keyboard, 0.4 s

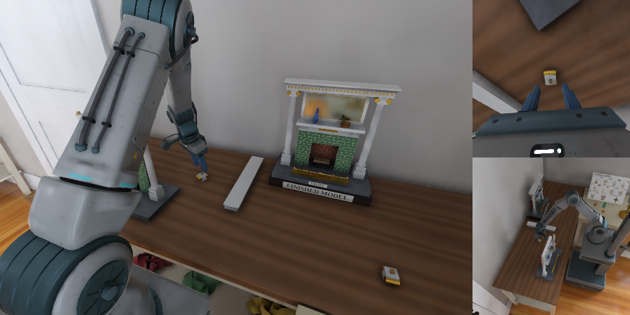R -140 464 705, 16 98 13, -64 1 77, 44. Base. Camera 525, -1 52 85, 100 2 0

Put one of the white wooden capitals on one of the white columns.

> f32
